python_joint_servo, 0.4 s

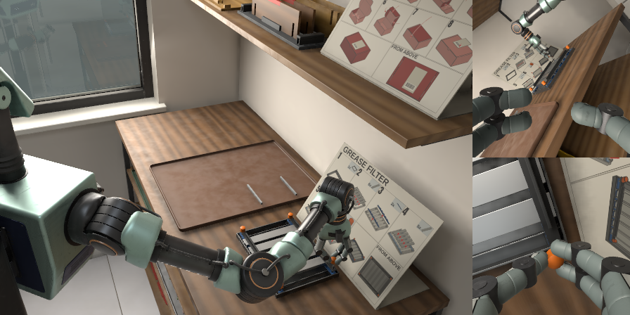R joints 23 66 73 56 -101 43, 451 -662 73, 5 -9 -100, 50 -86 10, 3, tips 0 -10 144, 12 8 146, -12 12 146. L joints -12 14 122 100 -80 -32, 354 47 114, 5 -100 -1, -63 -2 -78, 33, tips 0 26 129, 12 -24 130, -12 -24 130. Torso joints 663. Base. Camera -498 -715 974, 79 29 -53, 36 -93 2
right.servo_j([0.393, 1.146, 1.272, 0.984, -1.756, 0.749])
right.gripper.move(0.003)
right.move_thumb(0.000, -0.010, 0.144)
right.move_index(0.012, 0.008, 0.146)
right.move_middle(-0.012, 0.012, 0.146)
left.servo_j([-0.211, 0.248, 2.129, 1.751, -1.395, -0.557])
left.gripper.move(0.033)
left.move_thumb(0.000, 0.026, 0.129)
left.move_index(0.012, -0.024, 0.130)
left.move_middle(-0.012, -0.024, 0.130)
torso.move(0.663)
base.move(0.000, 0.000, 0.000)

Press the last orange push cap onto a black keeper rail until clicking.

right.servo_j([0.386, 1.121, 1.292, 0.919, -1.753, 0.759])
right.gripper.move(0.000)
right.move_thumb(0.000, 0.000, 0.140)
right.move_index(0.012, 0.002, 0.143)
right.move_middle(-0.012, -0.001, 0.140)
left.servo_j([-0.211, 0.246, 2.127, 1.750, -1.395, -0.558])
